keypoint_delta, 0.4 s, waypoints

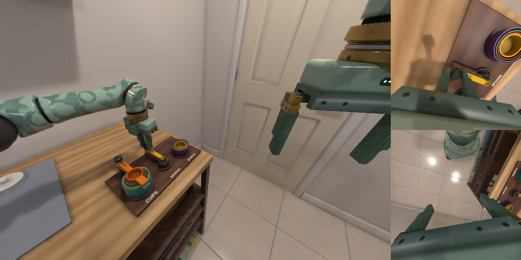R 189 136 150, 0 100 0, -99 0 15, 110. L -196 338 401, 0 100 0, 90 0 -43, 26. Base. Camera 414, 0 55 83, 100 0 0

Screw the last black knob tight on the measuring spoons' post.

R500500500 L499503500463499498538499498 B500500500
